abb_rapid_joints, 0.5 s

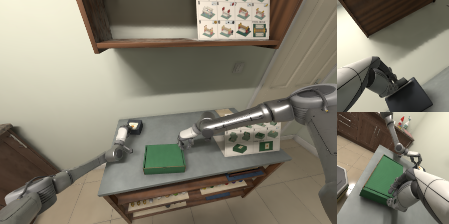R joints 85 56 -107 114 90 -24 -12, 569 -118 133, -2 -7 -100, 15 99 -7, 12, tips 16 36 134, 25 65 135, 7 64 136, -11 65 131. L joints 32 42 -56 61 -91 -40 155, 782 278 93, 86 -7 -50, -50 4 -87, 0, tips 17 -44 133, 25 -56 135, 6 -57 135, -11 -54 131. Torso joints 802. Base. Camera 144 -2 716, 81 -2 -59, -3 -100 0
T_ROB_R: MoveAbsJ [84.9,55.9,-106.5,113.8,90.5,-24.3,-12.1], vmax, fine, tool0;
T_ROB_R: g_MoveTo 11.9;
T_ROB_R: Set_thumb [16.2,36.4,134.4];
T_ROB_R: Set_index [24.9,64.6,135.3];
T_ROB_R: Set_middle [6.6,64.4,135.6];
T_ROB_R: Set_ring [-11.2,64.8,131.1];
T_ROB_L: MoveAbsJ [32.3,41.8,-56.4,61.4,-91.1,-40.3,155.1], vmax, fine, tool0;
T_ROB_L: g_MoveTo 0.0;
T_ROB_L: Set_thumb [17.5,-43.7,133.4];
T_ROB_L: Set_index [25.5,-56.0,135.2];
T_ROB_L: Set_middle [6.3,-57.0,134.7];
T_ROB_L: Set_ring [-11.2,-53.7,131.0];
Set_torso [801.7];
Set_base [0.0,0.0,0.0];

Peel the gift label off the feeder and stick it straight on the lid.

T_ROB_R: MoveAbsJ [84.9,55.9,-106.5,113.8,90.4,-24.3,-12.0], vmax, fine, tool0;
T_ROB_R: g_MoveTo 12.2;
T_ROB_R: Set_thumb [16.2,36.2,134.4];
T_ROB_R: Set_index [24.4,64.1,135.4];
T_ROB_R: Set_middle [6.6,64.6,135.6];
T_ROB_R: Set_ring [-11.2,64.7,131.2];
T_ROB_L: MoveAbsJ [30.5,44.6,-51.8,71.8,-83.2,-37.0,143.6], vmax, fine, tool0;
T_ROB_L: Set_thumb [16.5,-52.0,131.3];
T_ROB_L: Set_index [23.6,-50.7,132.9];
T_ROB_L: Set_middle [6.0,-54.6,133.2];
T_ROB_L: Set_ring [-11.0,-53.6,130.4];
Set_base [0.0,0.1,0.0];
